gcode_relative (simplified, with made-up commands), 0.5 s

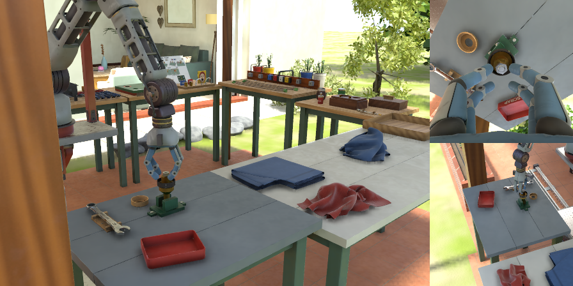R 683 163 133, 1 1 -100, 71 70 1, 27, tips 19 -21 147, 18 22 147, -18 21 146, -18 -21 147. Camera 1692 -491 590, -73 62 -29, 65 76 0

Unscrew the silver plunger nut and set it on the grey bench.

G91 G1 X-18.8 Y-3.3 Z-0.2 A-0.1 B0.4 C-63.7 S27.1
